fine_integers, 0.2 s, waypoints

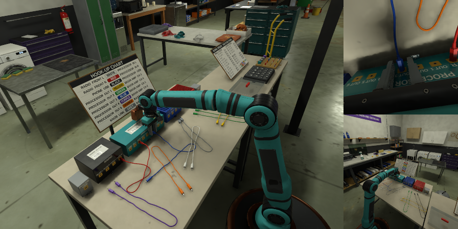R 781 -121 48, 0 0 -100, 31 95 0, 28. Base. Camera 362 738 815, 27 -78 -57, -96 -29 -5
78121,-12090,4799,4929,31007,-17,2794,0,0,0

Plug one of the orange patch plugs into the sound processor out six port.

76724,-11039,7446,3709,31189,-6,2794,0,0,0
